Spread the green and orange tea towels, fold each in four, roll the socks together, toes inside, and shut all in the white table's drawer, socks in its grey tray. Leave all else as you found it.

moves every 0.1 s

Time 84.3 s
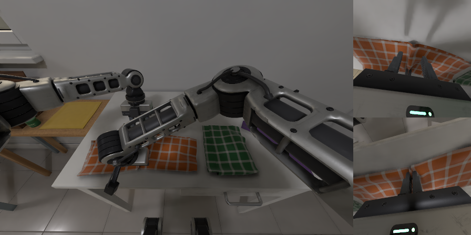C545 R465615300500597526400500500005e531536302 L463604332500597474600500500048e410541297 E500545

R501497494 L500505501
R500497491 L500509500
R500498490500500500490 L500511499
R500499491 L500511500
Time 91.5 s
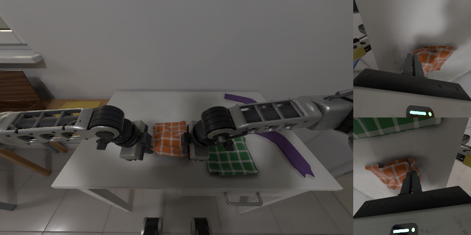C545 R509604304474594521499522402004e595543295 L477604304526594521501478598004e392548281 E500545

R499519462496500500500 L499519462497500500500e498552474
R500518462496500499500 L499519461497500500500e500546472
R500514471497500499500 L499514471497499500500e501531479
R500506486 L500506487
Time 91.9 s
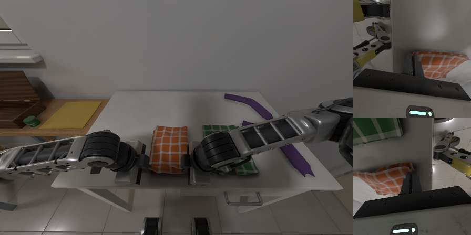C545 R509610290474595517499517402004e594550295 L477610291526595517500482598004e391567271 E500545

hold
hold
hold
hold
R501501500500500500528 L499501499500500500528
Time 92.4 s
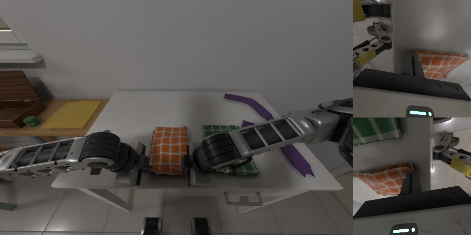C545 R509610290475595517499517401004e593550294 L477611291526595517500483598004e391567270 E500545

R503497498500500500539 L497497498499501500538
R508480497497499500500 L493480501496501500500
R514463500493499500504 L488463504494502501509
R523461509493500498500 L484463504496509503500
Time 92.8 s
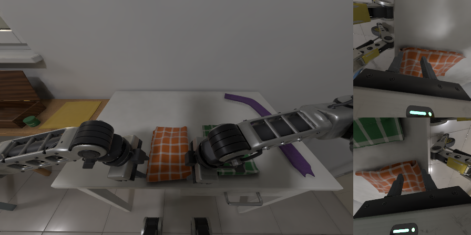C545 R513602290474596512499512401047e598545293 L474602291526596512502487599046e389562271 E500545

R531467518495499497500 L482471503499517505500
R536475526497499496500 L481480505502522507500
R538480530498499495504 L482485508503525507500
R538482531498499494500 L482487510503526507500
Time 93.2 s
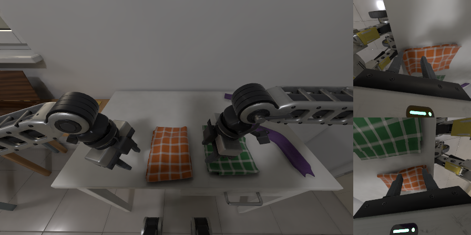C545 R527591300480598507501507400051e610535284 L466592294520598506533487593046e386554272 E500545

R538482532498498494500 L482488511503526507500
R539483531499498494500e512488486 L483488511503527507500
R539483531499499495503e508488489 L482488512502527506500
R539483531499499495500 L482488512502527506500
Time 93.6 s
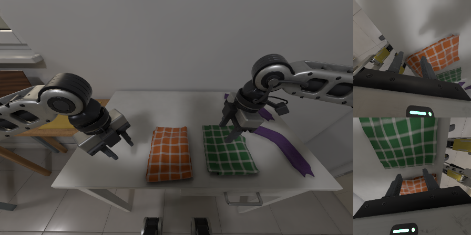C545 R544583313487599504504504400054e615531278 L458587298512599504568489572046e385550272 E500545

R539483531499498494500 L482488511501527506500
R538482531498498494500 L482487511501527506500
R538482531498499494504 L482487512500526506503
R538483531499499495500 L482487512500526506500
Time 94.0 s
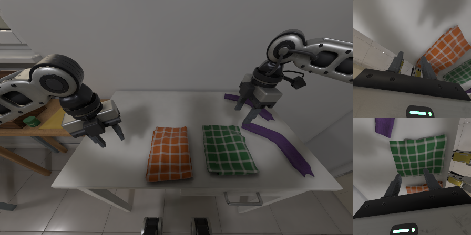C545 R559576325494600501506502400058e616528277 L451582303506600502590494544046e385546273 E500545

R536484529499499495500 L484489511499525505500e499488502
R522490518 L490493506499516503500
R507497507
R501500501
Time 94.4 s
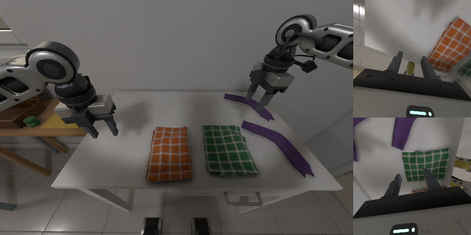C545 R571571335499600499508499400058e614526278 L445578306500600500599500516049e384543273 E500545

L500500500
hold
hold
B497500500
B489500502
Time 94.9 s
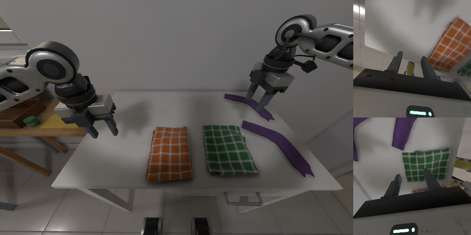C545 R571571335500600500507500400058e615526278 L445578306500600500599500517049e384543273 E500545

B477500504
B464500505
B454500507
B446499508
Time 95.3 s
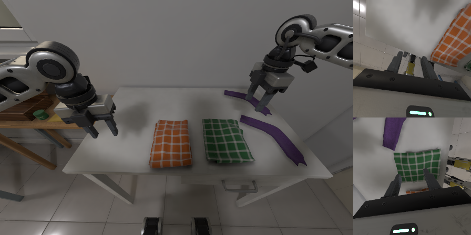C545 R571571335500600500507500400058e615526278 L445578306500600500599500517049e384543273 E500545

B440499509
B436500510
B436500510
B438499510
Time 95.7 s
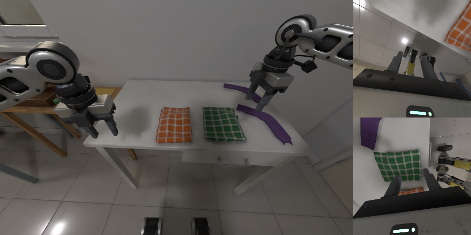C545 R571571335500600500507500400058e615526279 L445578306500600500599500517049e384543273 E500545

B442499509
B448500508
B457500506
B467500505
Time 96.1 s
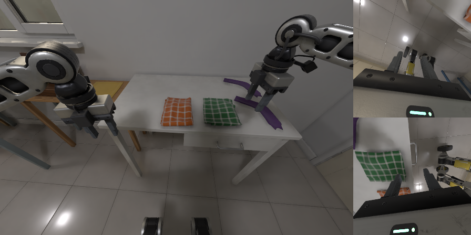C545 R571571335500600500507500400058e614526277 L445578306500600500599500517049e384543271 E500545

B479500504
B491500501
B498500494
B498500481
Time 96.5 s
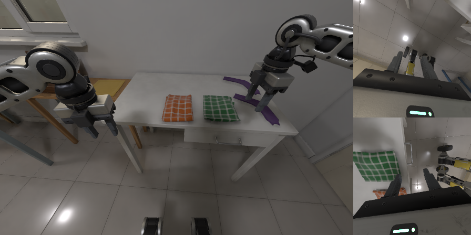C545 R571571335500600500507500400058e615526278 L446578306500600500599500517049e384543273 E500545

L501500500 B494500466
R501499498 B490500453
B488500443
L501500500500501500500 B487501435
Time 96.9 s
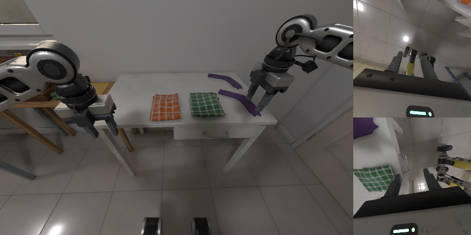C545 R571571335500600500507500400058e616526275 L446578306500600500599500517049e386543275 E500545

R501500500 B487501429
B487501427
B487501429
B487501433
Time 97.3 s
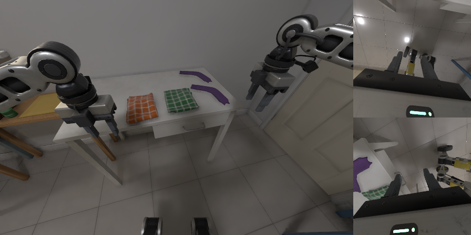C545 R571571335499600500507500400058e615526278 L446578306500600500599500516049e384543273 E500545

B489500440
B491500450
B493500462
R498500500 L499500500 B495500476
